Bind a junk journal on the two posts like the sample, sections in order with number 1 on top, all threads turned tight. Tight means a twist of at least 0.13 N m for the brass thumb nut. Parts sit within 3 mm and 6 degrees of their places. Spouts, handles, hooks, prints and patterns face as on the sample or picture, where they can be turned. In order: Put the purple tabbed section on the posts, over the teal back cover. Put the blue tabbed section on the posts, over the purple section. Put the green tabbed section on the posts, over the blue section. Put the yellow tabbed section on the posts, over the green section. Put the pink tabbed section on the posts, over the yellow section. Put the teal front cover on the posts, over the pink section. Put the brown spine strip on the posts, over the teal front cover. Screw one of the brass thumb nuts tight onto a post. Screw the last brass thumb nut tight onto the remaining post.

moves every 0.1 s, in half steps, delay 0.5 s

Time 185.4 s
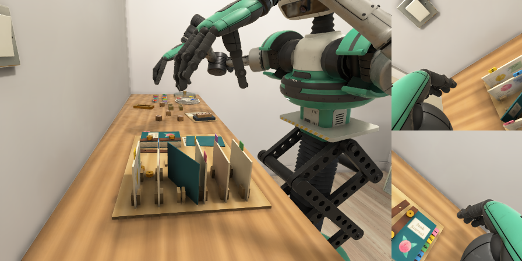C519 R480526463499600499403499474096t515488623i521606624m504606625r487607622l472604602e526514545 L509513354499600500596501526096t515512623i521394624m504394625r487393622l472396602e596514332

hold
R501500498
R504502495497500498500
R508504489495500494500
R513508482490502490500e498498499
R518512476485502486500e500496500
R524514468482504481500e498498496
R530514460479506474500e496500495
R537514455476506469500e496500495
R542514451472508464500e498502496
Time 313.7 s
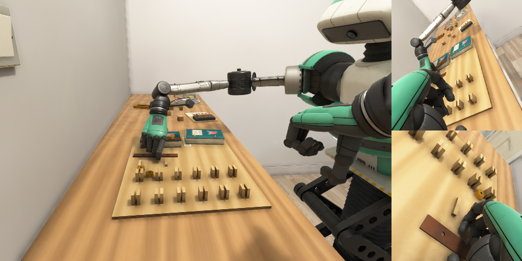C519 R473582419491600498508499400018t517524606i517571607m506544574r490540566l479539560e544529485 L550543336491596525532526409023t517480606i517427607m506457574r490460566l479461559e637517278

Rt500503500i500495500
Rt500503500i500495500
Rt500499500i500499500
Rt500502498i500497498m500500498r500500498l500500498
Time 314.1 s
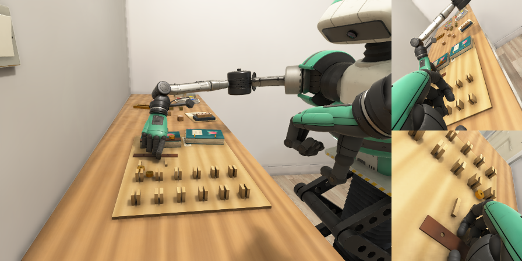C519 R473582419491600498508499400012t517528606i517566608m506544574r490540566l479539560e544529485 L550543336491596525532526409023t517480606i517427607m506457574r490460566l479461559e637517278

Ri501496498m500500497r500500497
Rt500504499m500500497r500500497l501500497
Rm500500497r500500497
Rm500500497r500500497l501501498
Rm500500497r500500497l500500498
Rm500500497r500500497l500500498
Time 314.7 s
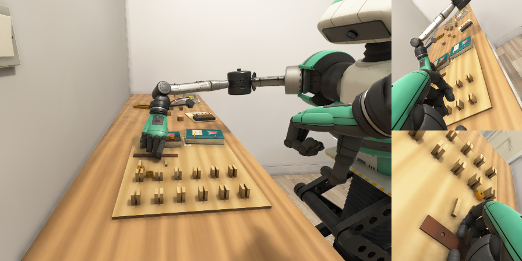C519 R473582419491600499508499400009t518529607i518563608m506543574r490540566l479539560e544529485 L550543336491596525532526409023t517480606i517427607m506457574r490460566l479461559e637517278

hold
Rm500500497r500501498l500501498
R499498502
R499488502
